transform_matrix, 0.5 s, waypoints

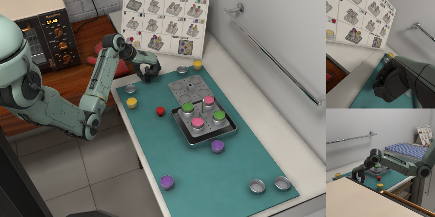R 410 522 857, 1 0 -100, 95 31 1, 19, tips 20 37 148, 31 74 150, 8 76 150, -13 49 73. Camera 385 -657 1866, 5 69 -72, 99 -13 -6
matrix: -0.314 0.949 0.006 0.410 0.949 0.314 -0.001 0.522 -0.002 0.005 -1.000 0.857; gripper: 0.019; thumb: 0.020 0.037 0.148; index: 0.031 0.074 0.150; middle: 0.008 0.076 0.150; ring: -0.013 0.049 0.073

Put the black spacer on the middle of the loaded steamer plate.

matrix: -0.300 0.954 0.002 0.463 0.954 0.300 0.000 0.444 -0.001 0.002 -1.000 0.913; gripper: 0.003; thumb: 0.022 0.054 0.143; index: 0.029 0.066 0.147; middle: 0.008 0.067 0.146; ring: -0.013 0.050 0.069
